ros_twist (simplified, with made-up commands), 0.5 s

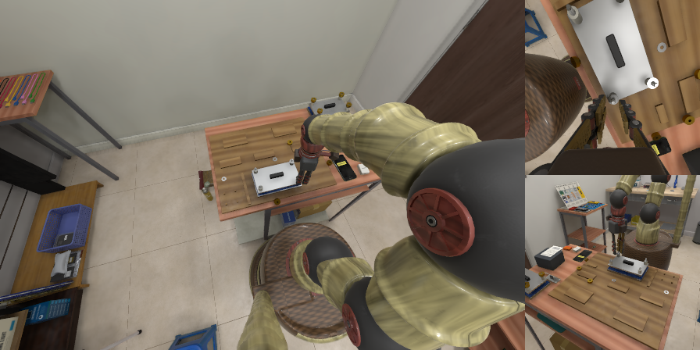R 350 -56 90, -1 -4 -100, 95 -31 0, 27. Camera 36 178 763, 46 -10 -88, -21 -98 0

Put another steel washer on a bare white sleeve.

twist: {linear: {x: 0.041, y: 0.022, z: 0.064}, angular: {x: 0.06, y: -0.02, z: 0.06}}
gripper: {position: 0.067}
